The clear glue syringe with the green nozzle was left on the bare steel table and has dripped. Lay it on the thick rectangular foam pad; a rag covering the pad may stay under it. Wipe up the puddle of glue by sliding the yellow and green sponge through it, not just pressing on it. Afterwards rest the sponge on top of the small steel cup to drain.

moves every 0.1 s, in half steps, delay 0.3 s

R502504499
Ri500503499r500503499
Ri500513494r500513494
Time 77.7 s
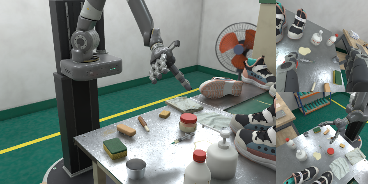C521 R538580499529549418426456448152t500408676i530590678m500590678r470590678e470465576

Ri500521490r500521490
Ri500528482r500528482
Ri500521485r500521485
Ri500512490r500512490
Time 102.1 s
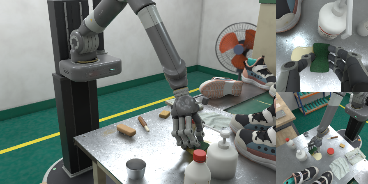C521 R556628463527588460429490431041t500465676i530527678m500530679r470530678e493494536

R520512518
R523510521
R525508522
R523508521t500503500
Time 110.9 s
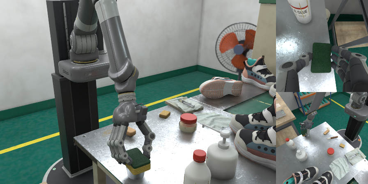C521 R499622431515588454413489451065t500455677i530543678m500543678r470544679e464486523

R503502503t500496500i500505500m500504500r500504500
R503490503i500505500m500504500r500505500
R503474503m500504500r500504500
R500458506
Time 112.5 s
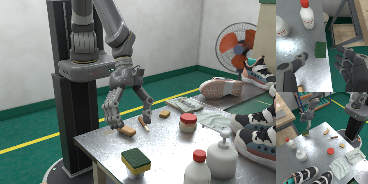C521 R497594439515587454413489451088t500443676i530555678m500555678r470555678e449471539

hold
hold
R504506501
hold
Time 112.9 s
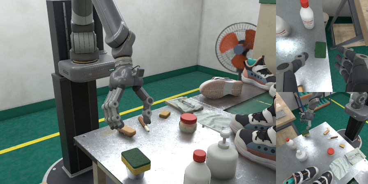C521 R497594439515588454413489451088t500443676i530555678m500555678r470555678e449471538

hold
R503504503
hold
hold
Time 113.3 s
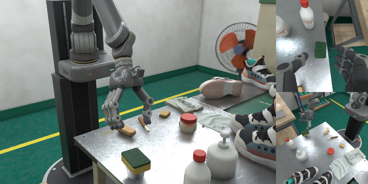C521 R497594439515588454413489451088t500443676i530555678m500555678r470555678e449471538

hold
hold
hold
hold
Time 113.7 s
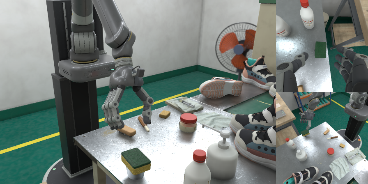C521 R497594439515588454413489451088t500443676i530555678m500555678r470555678e450471538

hold
hold
hold
hold
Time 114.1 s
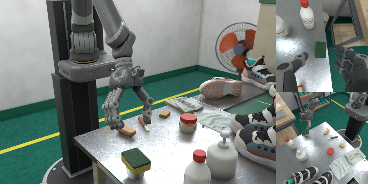C521 R497594439515588454413489451088t500443676i530555678m500555678r470555678e450471538

hold
hold
hold
hold
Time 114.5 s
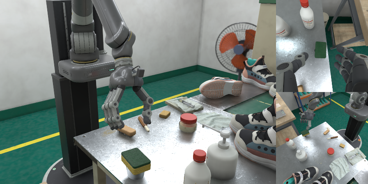C521 R497594439515588454413489451088t500443676i530555678m500555678r470555678e450471538

hold
hold
hold
hold
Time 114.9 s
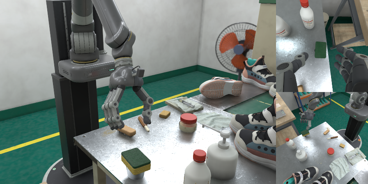C521 R497594439515588454413489451088t500443676i530555678m500555678r470555678e450471538

done
